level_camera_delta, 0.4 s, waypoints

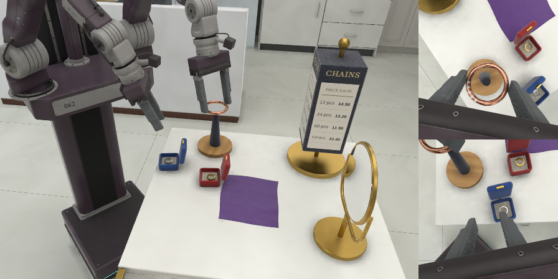R -135 529 823, 38 93 2, 5 0 -100, 40. L 28 501 875, 17 96 -21, -79 0 -61, 74. Camera 660, 1 58 81, 100 -2 0

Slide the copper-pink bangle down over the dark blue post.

R500500500 L500576500500500500491
